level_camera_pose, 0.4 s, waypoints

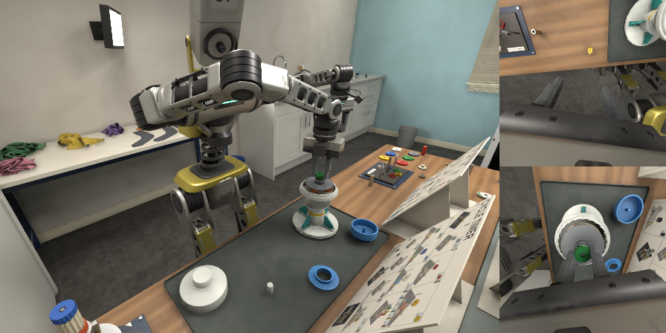R 213 366 676, 0 100 -1, 83 0 -55, 27. L 328 302 918, 1 100 0, -93 1 -38, 70. Base. Camera 578, -1 44 90, 100 3 0
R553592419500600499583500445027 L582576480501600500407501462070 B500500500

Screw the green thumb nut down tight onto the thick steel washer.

R553592419500600499583500445038 L582575480
